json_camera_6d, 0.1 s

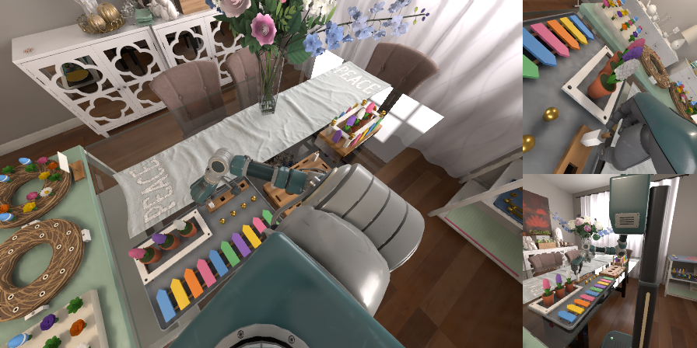R -215 106 702, -9 40 91, -77 55 -32, 13, tips 15 27 124, 15 67 125, 7 43 74, -10 41 66, -21 39 60. Base. Head -46 60. Camera 755, 0 -49 -87
{"arm": {"position": [-0.215, 0.106, 0.702], "rotation": [0.632, 0.730, -0.261, -0.770, 0.553, -0.319], "gripper": 0.013, "thumb": [0.015, 0.027, 0.124], "index": [0.015, 0.067, 0.125], "middle": [0.007, 0.043, 0.074], "ring": [-0.010, 0.041, 0.066], "little": [-0.021, 0.039, 0.060]}, "base": [0.000, 0.000, 0.000], "head": [-0.803, 1.051]}

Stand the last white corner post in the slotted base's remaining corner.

{"arm": {"position": [-0.215, 0.112, 0.713], "rotation": [0.636, 0.728, -0.255, -0.767, 0.557, -0.320], "gripper": 0.014, "thumb": [0.015, 0.027, 0.124], "index": [0.015, 0.067, 0.125], "middle": [0.006, 0.043, 0.073], "ring": [-0.010, 0.041, 0.066], "little": [-0.021, 0.039, 0.059]}, "base": [0.000, 0.000, 0.000], "head": [-0.803, 1.051]}
